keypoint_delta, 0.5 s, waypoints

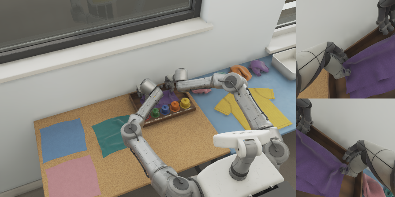R 125 1295 1302, 0 100 0, -38 0 93, 28, tips 15 29 134, 25 73 135, 6 73 135, -11 73 131. L -43 1297 1230, 1 100 0, 38 0 -93, 28, tips 15 -28 134, 25 -73 136, 7 -73 135, -11 -73 131. Base. Camera 1338, -1 73 68, 100 2 0

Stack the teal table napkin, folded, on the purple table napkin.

R499415503502501496498500505t500500500i500501500m500501500r500499500 L498415505500501501500500501t500500500i500500500m500500500r500500500
